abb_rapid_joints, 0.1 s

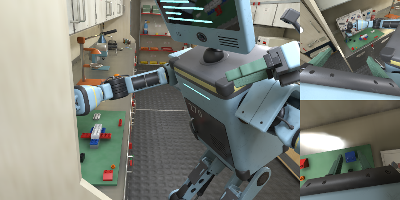R joints 100 13 -70 57 -97 72 -34, 664 -29 42, 14 43 -89, 95 -30 0, 45. L joints 52 85 52 140 -50 81 3, 252 262 417, 64 -59 -50, -77 -53 -36, 110. Torso joints 416. Base. Camera 619 610 551, -38 -84 -39, -92 39 5
T_ROB_R: MoveAbsJ [100.3,12.7,-70.0,56.8,-97.1,72.0,-33.7], vmax, fine, tool0;
T_ROB_R: g_MoveTo 45.3;
T_ROB_L: MoveAbsJ [51.5,85.0,51.5,140.4,-50.3,81.2,3.0], vmax, fine, tool0;
T_ROB_L: g_MoveTo 110.0;
Set_torso [416.0];
Set_base [0.0,0.0,0.0];

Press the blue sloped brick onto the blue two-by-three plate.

T_ROB_R: MoveAbsJ [99.8,12.1,-70.2,55.7,-97.3,71.2,-34.4], vmax, fine, tool0;
